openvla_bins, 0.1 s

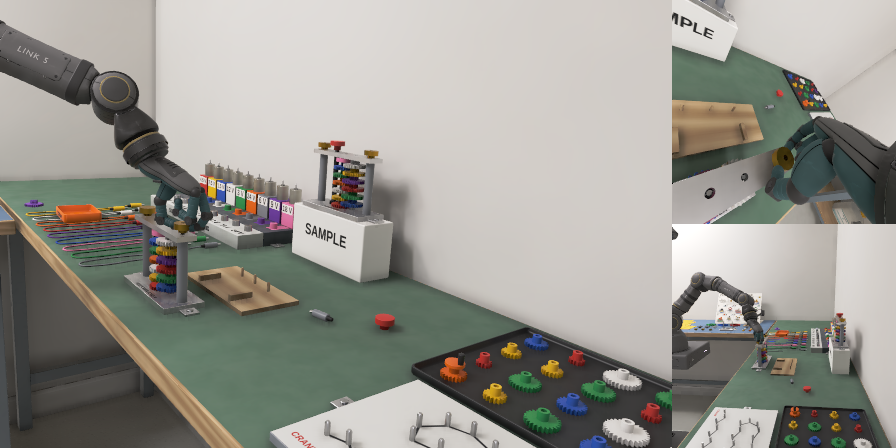R -230 12 860, -7 97 25, 94 15 -31, 11, tips 14 22 90, 15 55 91, 5 37 53. Base. Camera 333, 7 -97 -22

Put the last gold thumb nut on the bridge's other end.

128 127 128 127 125 128 32 128 126 128 128 130 128 128 128 128 128 128 128
